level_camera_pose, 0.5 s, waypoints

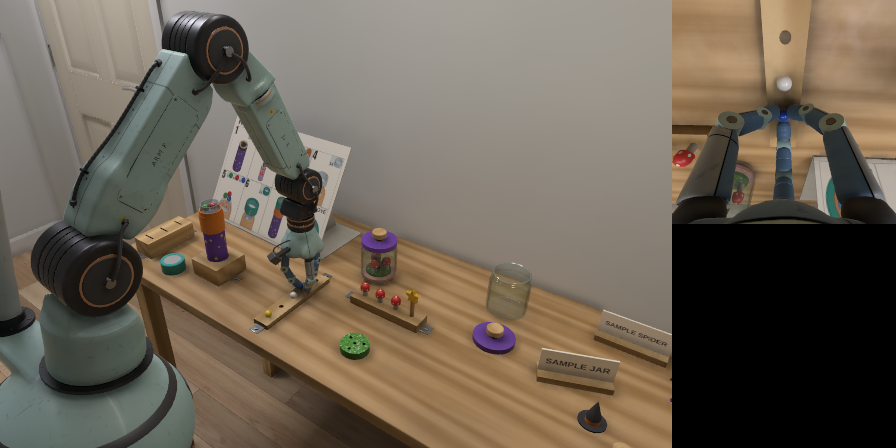R -86 716 972, 0 100 -1, -39 0 92, 12, tips 0 -14 147, 11 7 148, -13 7 147. Base. Camera 745, -1 50 87, 100 2 0
R478679493500600499461500592012t500500500i500500500m500500500 B500500500

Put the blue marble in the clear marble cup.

R479674493500600499461500592000t500505498i493496497m506497497
